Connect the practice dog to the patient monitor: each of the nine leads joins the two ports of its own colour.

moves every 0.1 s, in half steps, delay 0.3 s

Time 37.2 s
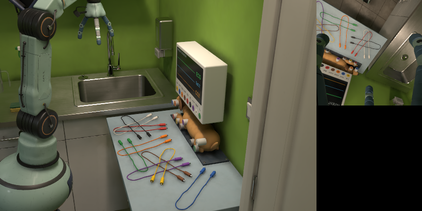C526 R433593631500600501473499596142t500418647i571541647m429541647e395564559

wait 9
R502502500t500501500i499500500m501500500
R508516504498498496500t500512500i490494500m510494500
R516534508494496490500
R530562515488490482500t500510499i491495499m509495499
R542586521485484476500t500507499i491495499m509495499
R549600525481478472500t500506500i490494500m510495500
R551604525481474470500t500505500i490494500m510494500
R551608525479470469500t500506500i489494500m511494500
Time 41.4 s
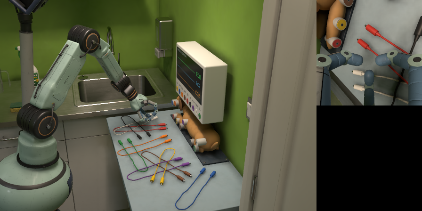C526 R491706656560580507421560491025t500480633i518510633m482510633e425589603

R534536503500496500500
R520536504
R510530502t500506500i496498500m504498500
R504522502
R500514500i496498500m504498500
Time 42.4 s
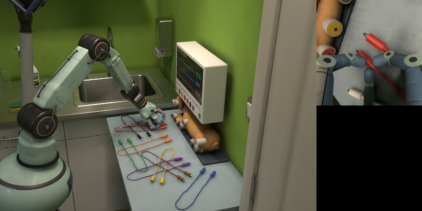C526 R501717658559580510421560487013t500486633i514506632m487507633e434598607

Rt500501499i497500498m502499498
R500502500t500505498i495499496m504498496
R498498500
R496488500t500503499m504498497
R494478498
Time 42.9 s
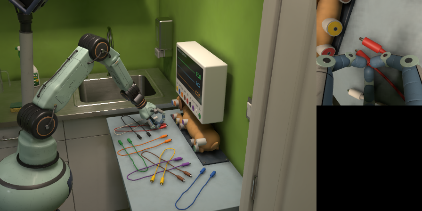C526 R501717658559580510421560486007t500487632i510504632m490505632e434598607

R494468498
R494462498t500501500
R494470498m504499498
R494480498
R498490500i496499498
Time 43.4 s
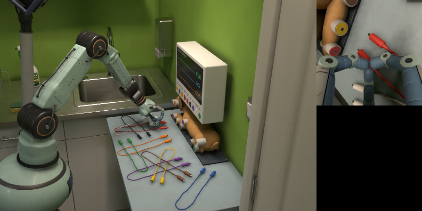C526 R500712658559580510421560487004t500491630i509504631m491504632e432595605

R500496500
hold
R500500500
R500498500t500502500i495498497m506498497
R500490500t500505498i491496494m510495494
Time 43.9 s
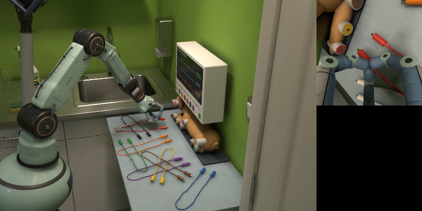C526 R499708657559580510421560487003t500491630i509504632m491504632e430592603

R498482502500500498500t500507496i487494491m513494490
R492482506500498494500t500507496i486494490m513493490
R486488512500494490500m514493489
R481502522500492486500
R481516526502490482500i486493489
R491524528504490486500
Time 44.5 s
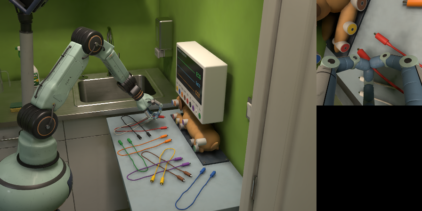C526 R498705658562578511423562486001t500494630i509504632m491504632e428590603

R503526526506490490500
R522524519504494494500
R534522513
R532516509
R520508506
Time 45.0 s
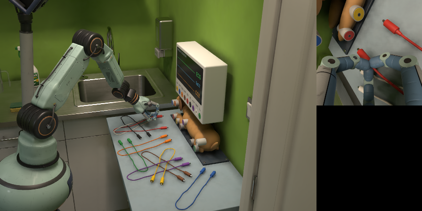C526 R497709665569570519433572482001t500494630i509504633m491504633e428594608

R508504502
hold
hold
R508498502502500496500
R514498502502502494500
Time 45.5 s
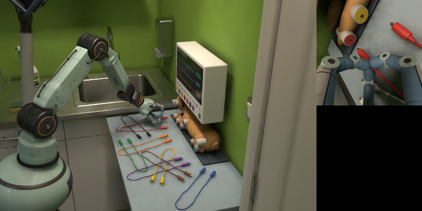C526 R502712667569569519433572482001t500494630i509504633m491504633e431599610

R520498502502502492500
R522498505502502490500
R520502504502504492500
R516504506502502494500
R514504506
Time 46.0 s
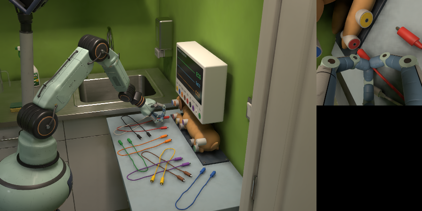C526 R506712667573566519436575484001t500494630i509504633m491504633e432600610

R510506506
R510502506
R514498506
R520498504
R528498505
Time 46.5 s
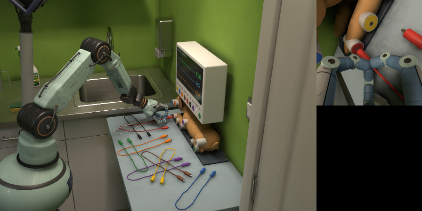C526 R509713669575563519439578485001t500494630i509504633m491504633e434603612

R532498507
R536500509
R534502509
R534504509
R526504507t500502500i487491492m513491492
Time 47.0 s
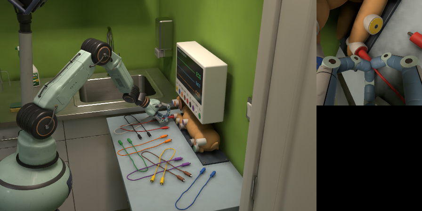C526 R512712670575563519439578485002t500496628i510506632m491506632e435605612

R516504504t500500502i490493496m509492496
R508504502
R502504500
Rt500501500i490493494m510493494
Rt500502499i489493492m511493492
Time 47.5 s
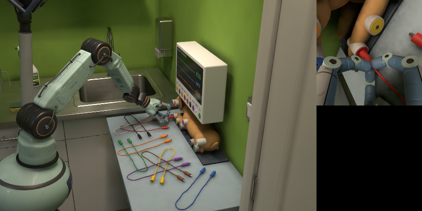C526 R512712670575563519439578485002t500496628i510507632m491507632e435605612

hold
Rt500504498i488493491m512493491
R506502502
Rt500499500i492496494m507495494
R504502502t500491502i501501498m498501498
R500502500t500485504i508505500m492505500
R498502500t500486504i509506501m491506501
R494500500t500489503i508505501
R490496498t500497500i503502500
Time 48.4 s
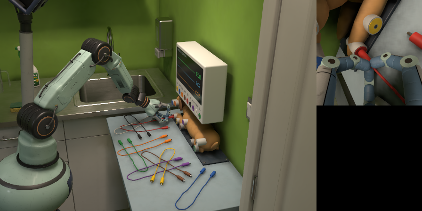C526 R512712669575563519439578485003t500493629i509505632m491505632e435604612

R480488494
R472478491t500501500
R464466489500506500500
R458460485502512502500
R458468481504524502500
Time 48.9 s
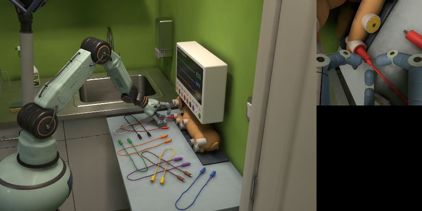C526 R509712669575563519439578485026t500479632i518510632m482511633e434603611

R463482475506538502500
R463492471508552502500
R463500469508558504500
R463506469506560506500
R467506471506562508500
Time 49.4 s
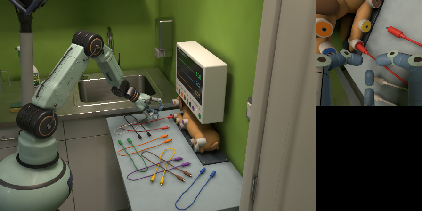C526 R499703664577563508437577499026t500479633i518510632m482511633e426595610

R469504471506562510500
R471504471506560510500
R471504473506560512500
R473504473506560516500
R475504475506556516500
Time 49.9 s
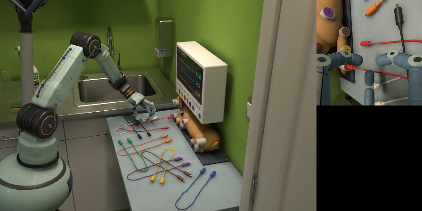C526 R489704654567569471443572539026t500479633i518510632m482511633e423599616

R478504479506550516500
R484502486504538514500
R490500490502524510500
hold
hold
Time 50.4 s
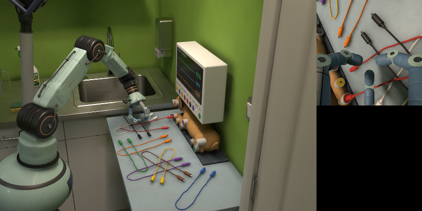C526 R480705647534578448462563568026t500479633i518510632m482511633e427603617

R500500500500500500500
hold
R502500498
R506504490500502500500
R512508482
R523512471500504500500
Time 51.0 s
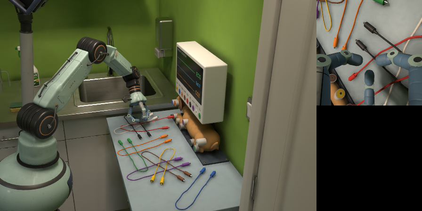C526 R479705645525580445467560573026t500479633i518510632m482511633e429605617

R531518463500504500500
R527530463500504500500
R521538470
R512538484
R504536492t500505500i496498500m505497500
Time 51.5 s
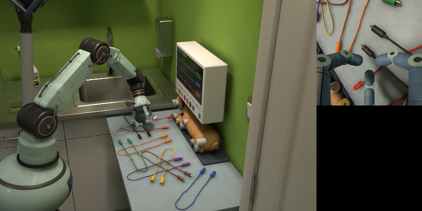C526 R484709638523580444469560574026t500479633i518510632m482511633e432605615

R500528496
R500518500t500505500
Rt500504500i496498501m505498500
R500510500t500504500i496499501m505499500
Rt500499500i495499501m505499500
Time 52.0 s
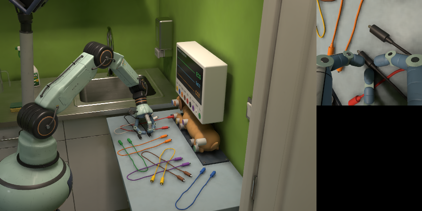C526 R487718635523580444470560574017t500483633i515508632m485507633e436609615

Ri495499500m505498500
Ri494499500m501501500
Rt500503499i496501498m504500498
R500506498t500505498i494500496m506499496
R500502498t500505498
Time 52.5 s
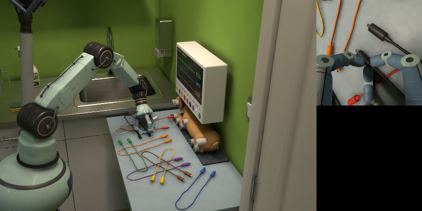C526 R486718635523580445470560574011t500483633i512504633m489504633e436610616

R500492500
R500482500
R500468500
R500462500t500502500i496498497m505498497
R500468500
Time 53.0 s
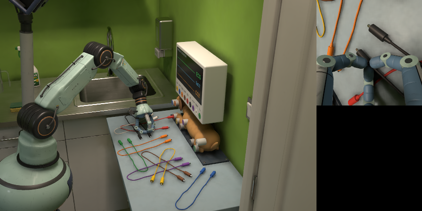C526 R486717635523580444470560574006t500487631i509504632m491504632e436609616

R500480500
R500488500500502500500i495498497m506498497
hold
hold
hold
